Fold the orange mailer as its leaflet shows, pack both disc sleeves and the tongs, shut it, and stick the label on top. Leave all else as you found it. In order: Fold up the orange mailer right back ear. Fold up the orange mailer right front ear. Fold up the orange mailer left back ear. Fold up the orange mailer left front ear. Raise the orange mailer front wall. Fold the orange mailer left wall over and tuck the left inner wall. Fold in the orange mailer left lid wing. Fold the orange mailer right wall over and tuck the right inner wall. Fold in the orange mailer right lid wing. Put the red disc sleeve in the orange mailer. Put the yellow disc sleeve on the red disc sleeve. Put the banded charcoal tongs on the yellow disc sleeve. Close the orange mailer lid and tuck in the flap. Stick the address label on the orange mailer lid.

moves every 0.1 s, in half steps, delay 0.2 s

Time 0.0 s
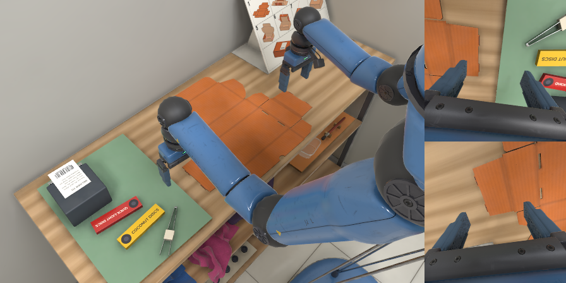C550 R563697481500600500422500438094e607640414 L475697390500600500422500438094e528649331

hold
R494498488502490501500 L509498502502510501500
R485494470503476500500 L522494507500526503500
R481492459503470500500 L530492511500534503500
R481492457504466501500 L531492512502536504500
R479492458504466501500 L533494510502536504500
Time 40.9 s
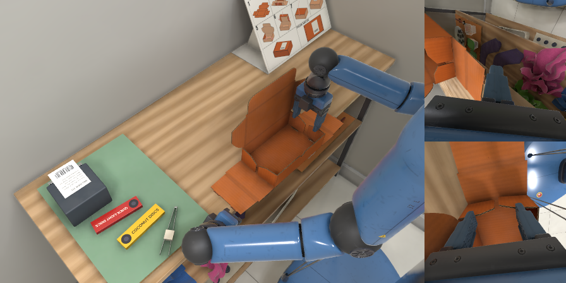C550 R568702441500600500569500428068e641650408 L513722367539570560449571451000e563650328

L508482509
R503512500 L502462504
R503516500 L502452504
R503518500 L507446508
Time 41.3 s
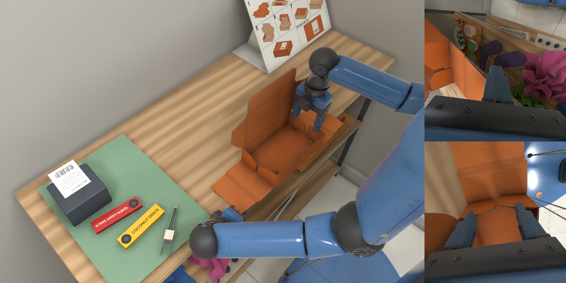C550 R568702441500600500569500428068e641650408 L516721370539570560449571451000e567650328

R503520500 L511440511
L516438518
L520440526500500500530
L524444534501502498500
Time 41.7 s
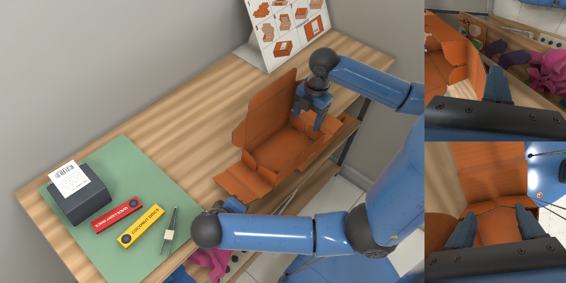C550 R568702441500600501569501428067e641650408 L518708372539570560448570451000e573650327

L524450544500504497540
L513466548497506495540
L500482548495508493540
L495494552493508492540
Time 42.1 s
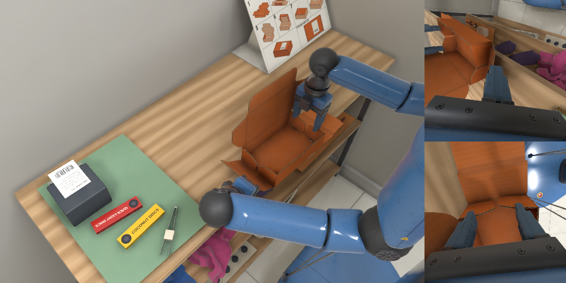C550 R568702441500600501569501428067e640650408 L523696379540570558448570451006e576650326

L499502553493510492540
L505508555495510493533
L509510556495506493500
L514514547495504496500
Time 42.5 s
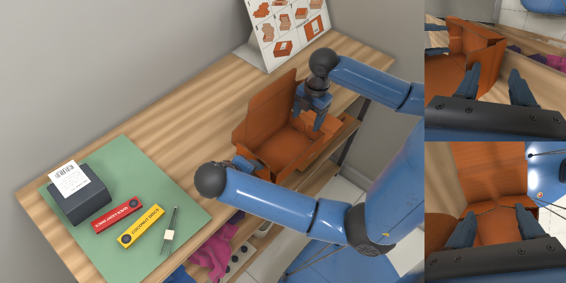C550 R568702441500600501569501428067e640650408 L523695390548571551448570452064e567650330

L517518534498502499500
L510512516
L503506505
hold
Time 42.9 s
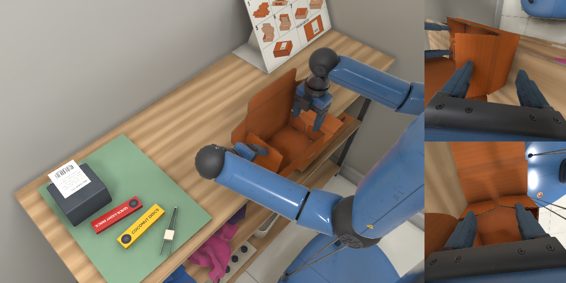C550 R568702441500600501569501428067e640650408 L527698399552571548448571452075e565650331

hold
L508508509500500500488
L518514516499500502479
L518514519497500500500
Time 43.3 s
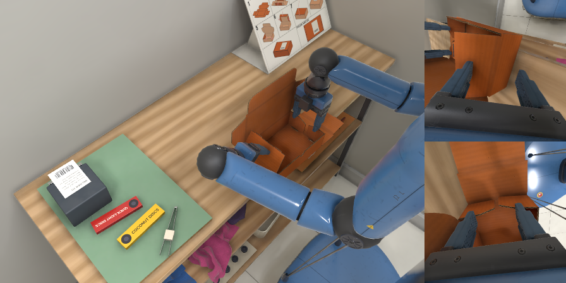C550 R568702441500600501569501428067e640650408 L527698399552570549449571452075e566650331

L516508518496500502477
L515506517487500513500
L512510514477500523495
L508510509473500527500
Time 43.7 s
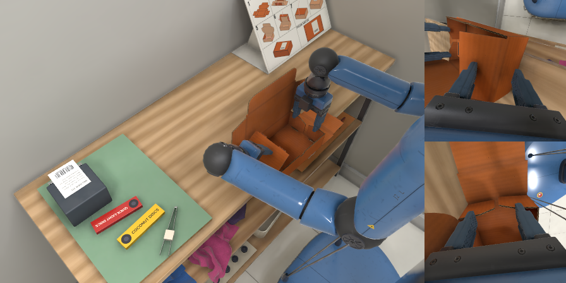C550 R568702441500600501569501428067e640650408 L531700403550572547448569450052e568650331

L503510505473500527497
L500514503473500527500
L497516500472500529496
L496516499472500529500
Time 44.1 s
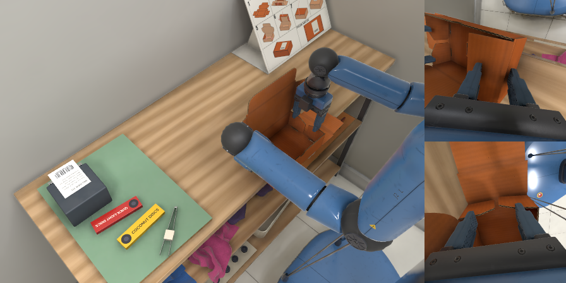C550 R568702441500600501569501428067e640650408 L533702404533589532436546439046e570650330

L496518499472502526495
L496516499473502525500
L497516498475500526490
L495512496475500526500
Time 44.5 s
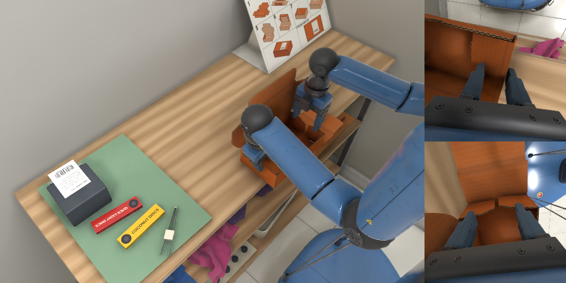C550 R568702441500600501569501428067e640650408 L532705404513598512429518432037e570650332

L492508494473500525490
L489506491473500525490
L491504493477500523490
L491502493483500515490
